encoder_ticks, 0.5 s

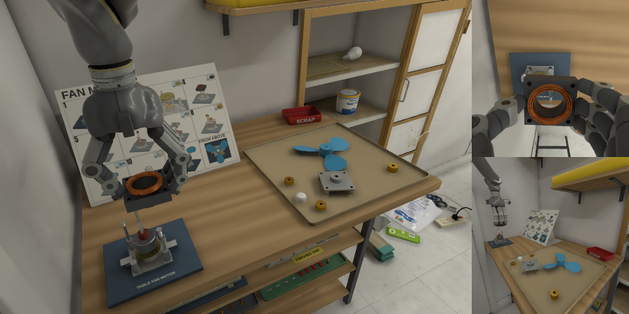R joints -45 55 -3 73 -13 60 118, 554 462 186, 0 0 -100, -5 -100 0, 70, tips 0 -48 175, 30 45 178, 0 45 178, -30 45 178. Torso joints 903. Base. Camera 117 463 488, 78 -32 -55, -41 -91 -5
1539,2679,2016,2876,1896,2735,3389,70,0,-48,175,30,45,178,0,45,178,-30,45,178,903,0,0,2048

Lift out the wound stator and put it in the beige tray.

1627,2644,1986,2982,1956,2652,3407,55,0,-18,169,30,28,176,0,27,175,-30,29,176,903,0,0,2048
